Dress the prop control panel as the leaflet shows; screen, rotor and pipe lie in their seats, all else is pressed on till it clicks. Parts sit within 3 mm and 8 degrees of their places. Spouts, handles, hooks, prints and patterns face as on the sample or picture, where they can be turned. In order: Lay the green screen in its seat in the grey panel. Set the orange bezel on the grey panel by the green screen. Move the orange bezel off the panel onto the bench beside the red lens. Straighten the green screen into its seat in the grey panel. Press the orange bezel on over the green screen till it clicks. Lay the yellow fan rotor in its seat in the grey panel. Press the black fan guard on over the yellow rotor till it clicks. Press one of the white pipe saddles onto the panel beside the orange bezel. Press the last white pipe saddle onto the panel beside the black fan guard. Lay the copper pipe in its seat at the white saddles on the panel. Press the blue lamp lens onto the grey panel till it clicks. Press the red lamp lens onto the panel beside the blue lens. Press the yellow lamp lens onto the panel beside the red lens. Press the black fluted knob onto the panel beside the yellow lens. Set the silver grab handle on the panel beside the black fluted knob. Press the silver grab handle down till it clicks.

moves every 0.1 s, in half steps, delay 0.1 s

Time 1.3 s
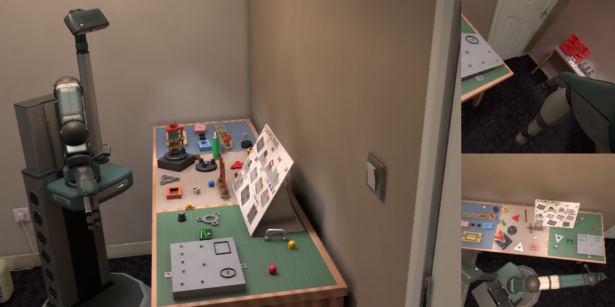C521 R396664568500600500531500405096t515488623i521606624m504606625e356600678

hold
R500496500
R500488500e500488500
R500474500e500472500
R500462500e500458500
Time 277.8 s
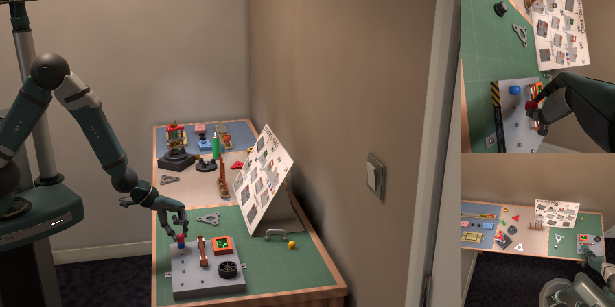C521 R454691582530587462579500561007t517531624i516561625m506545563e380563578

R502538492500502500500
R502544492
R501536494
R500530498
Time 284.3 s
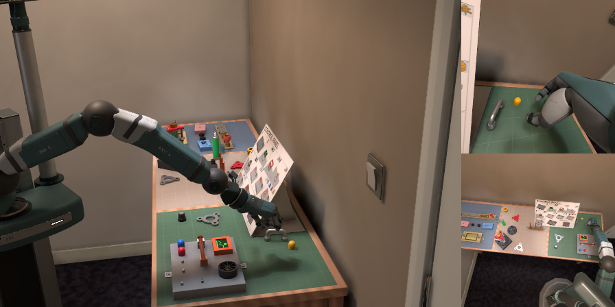C521 R523689588524591535590492458018t515523624i516569625m506544574e409596576

R561516503527524498500
R543530502519516498500
R522540501509508498500
R506530499504504499500
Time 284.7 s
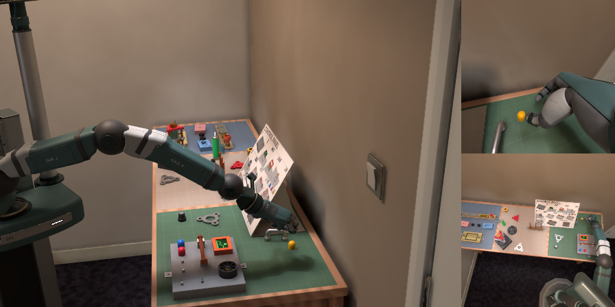C521 R534694589530585544583500445018t515523624i516569625m506544574e414609577

hold
hold
hold
hold
hold
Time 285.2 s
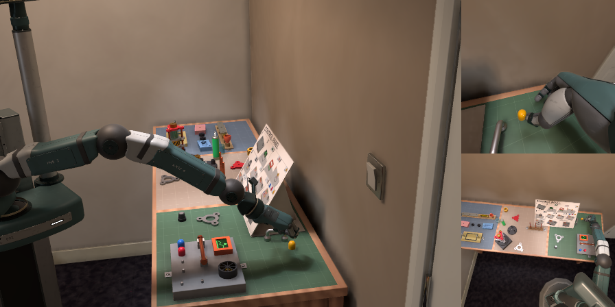C521 R535696589530584545582501443018t515523624i516569625m506544574e415613577

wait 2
R511516513500498500500
R520534526500496500500
R521548530500496500500
R517546523500496498500
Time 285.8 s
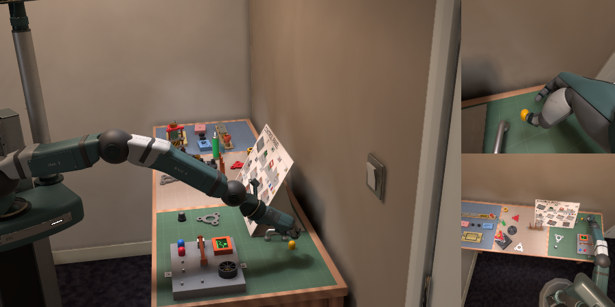C521 R537700591530584546583501445018t515523624i516569625m506544574e416618578

R509542515
R502536507
R501522502500500500500
hold
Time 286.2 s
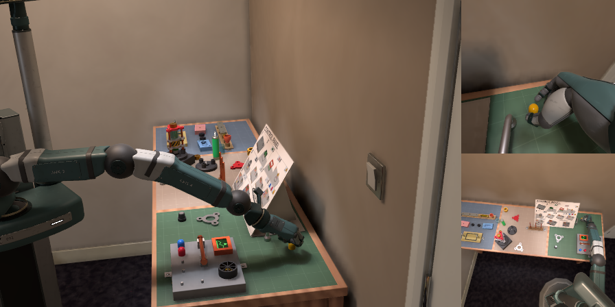C521 R539708595529584546584500446018t515523624i516569625m506544574e418629579

hold
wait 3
R500498498
hold
hold
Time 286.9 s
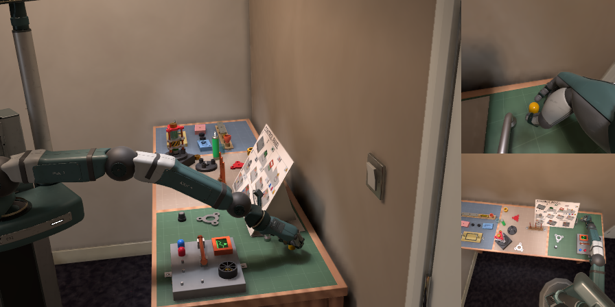C521 R539709595529584546584500446018t515523624i516569625m506544574e418630579

hold
Rt500504500i499497500
hold
Ri500496500
Rt500503500i500496500
Rt500503500i500496500
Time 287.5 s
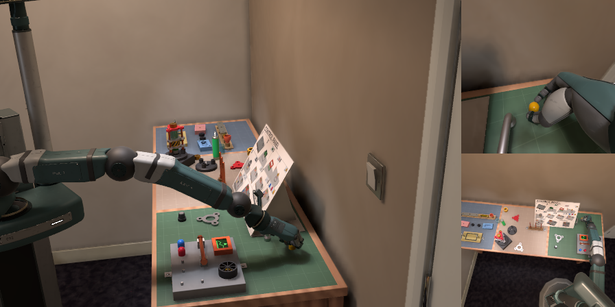C521 R539709595529584546584500446013t515527624i515566625m506544574e418630579

Ri500496500
Rt500503500i500496500
Rt500501500i500499500
Rt501505499i501494498m500500499
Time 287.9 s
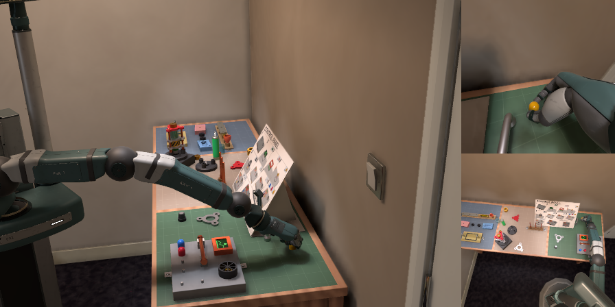C521 R539709595529584546584500446010t515529624i515563626m506544574e418630579

Rt501510497i502490496m500500497
Rt501512496i502488496
Rt501513497m500500497
Rt501512497m500500497
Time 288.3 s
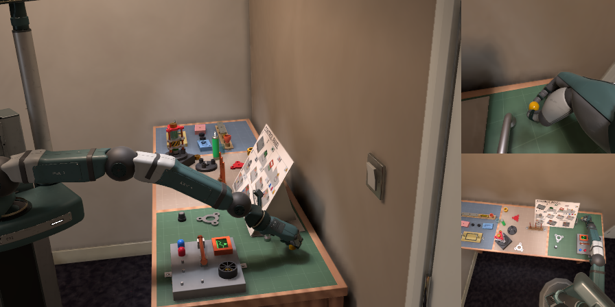C521 R539709595529584546584500446008t515530624i516561625m506544571e418630579

Rm500500497
Rm500500497
R498486500t502520493i503481493m500500497
R498462500t503530488i505471487m500500497
R491434496t504531487i506471486m500500497
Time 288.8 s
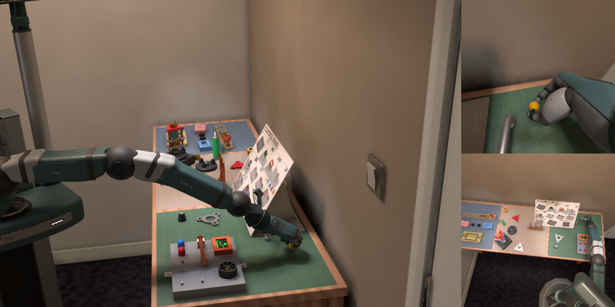C521 R539707595529584546584500446007t515531624i515561625m507544567e418629579

R476414488i506470486m500500497
R450420477500502500500m500501498
R421446468500504500500m500501498
R400472461500506500500
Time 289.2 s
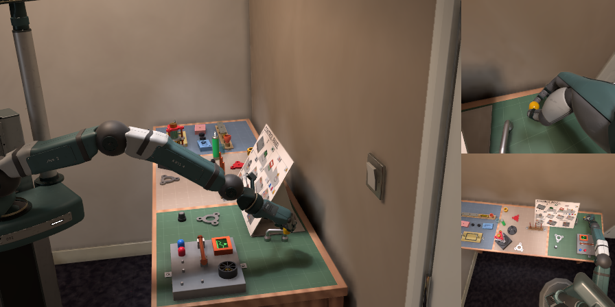C521 R532692591531584545583499445007t515531624i515561625m507544563e415611578

R395486460501506502500
R392490461501506502500
R392492463500506502500
R392490463500506500500
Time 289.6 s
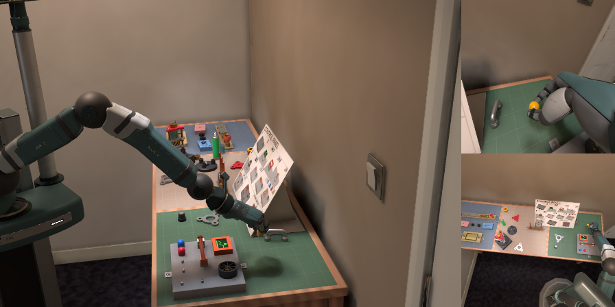C521 R511689583533583544581500441007t515531624i515561625m507545563e405589575

R391492467500506500500
R390492469501508502500
R390492471501508502500
R389492473500506502500
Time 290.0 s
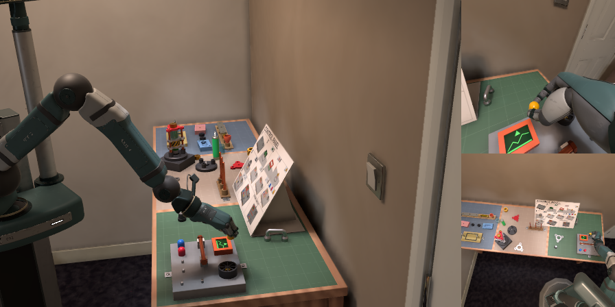C521 R489687576535583543578500437007t515531624i515561625m507545563e395576572

R387492474500506500500
R388492477500508500500
R390496479502508500500
R411510484501506502500
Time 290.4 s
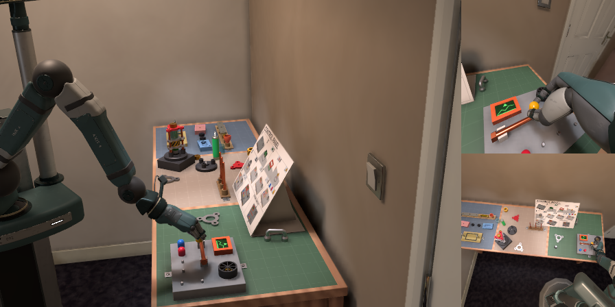C521 R466685571538583541575499433007t515531624i515561625m507545563e384566570

R447532491
R478538497
R494524499500500500500
hold
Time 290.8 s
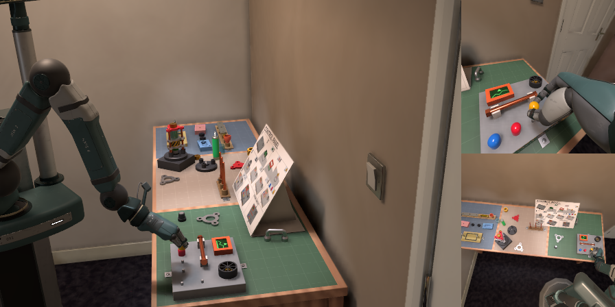C521 R456690569538583541573500432007t515531624i515561625m507545563e382565569

hold
hold
hold
hold
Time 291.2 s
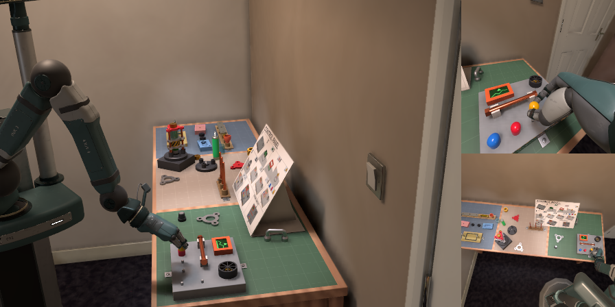C521 R456690569538583541573500432007t515531624i515561625m507545563e383566568

hold
R500520500
R500540498
R500546498
R500538498
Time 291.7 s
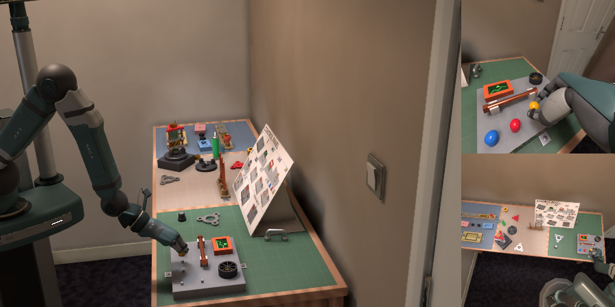C521 R456695569538583541573500432007t515531624i515561625m507545563e386568568

R498532500
R498526500
R498518500
hold
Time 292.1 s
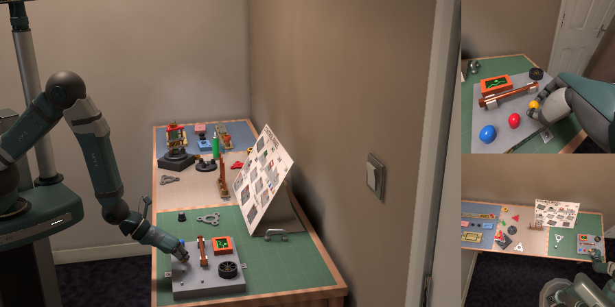C521 R456700569539583541573499432006t518532623i515562625m507545563e392573567

hold
hold
R502512499
R502522499
